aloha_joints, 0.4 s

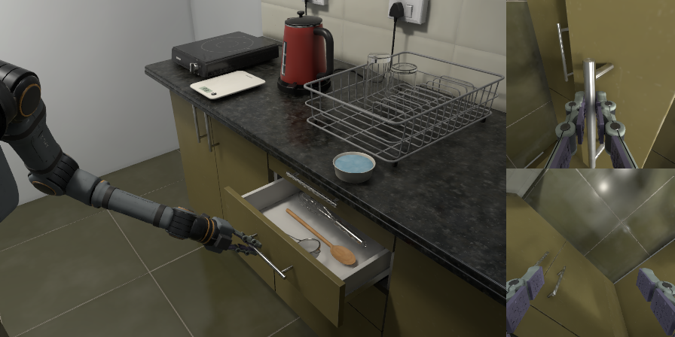R joints 52 0 55 0 -107 0, 640 -217 252, 0 0 -100, 0 100 0, 106. L joints -21 25 91 -23 -34 -17, 445 446 36, 66 41 -63, 46 46 76, 11. Torso joints 617. Camera 666 -418 837, -19 83 -53, 98 19 -7
[-0.370, 0.444, 1.597, -0.395, -0.591, -0.296, 0.10, 0.901, 0.000, 0.967, 0.000, -1.867, 0.000, 1.00, 0.617]

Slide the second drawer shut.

[-0.082, 0.510, 1.261, -0.173, -0.475, -0.503, 0.00, 0.906, -0.001, 0.958, -0.001, -1.865, 0.001, 1.00, 0.617]
